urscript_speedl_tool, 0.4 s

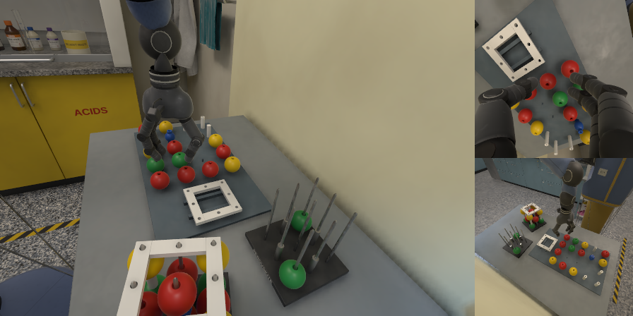R -135 339 469, 1 100 0, -99 1 16, 57, tips 0 -40 177, 15 39 178, -15 39 178. Base. Camera 471, 5 59 81, 100 -9 0

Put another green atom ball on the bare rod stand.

speedl(in_tool([-0.106, 0.170, 0.067, -0.01, 0.01, -0.07]), a=5)
rq_move(160)
set_thumb([0.000, 0.000, 0.000])
set_index([0.000, 0.000, 0.000])
set_middle([0.000, 0.000, 0.000])
set_base([0.000, 0.000, 0.000])
